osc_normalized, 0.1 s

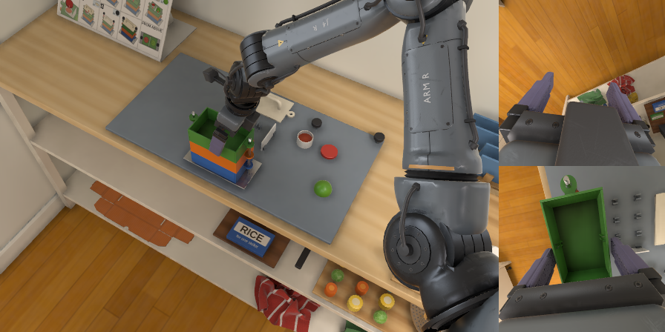R 183 -718 987, 17 -19 -97, -75 -66 0, 94. L 385 -75 832, 0 0 -100, 0 -100 0, 94. Base. Camera 360 -93 1794, -20 -53 -82, -95 32 2

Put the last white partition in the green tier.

[0.000, 0.000, 0.047, 0.000, 0.000, 0.000, -1.00, 0.000, 0.000, 0.000, 0.000, 0.000, 0.000, -1.00, 0.000, 0.000, 0.000]
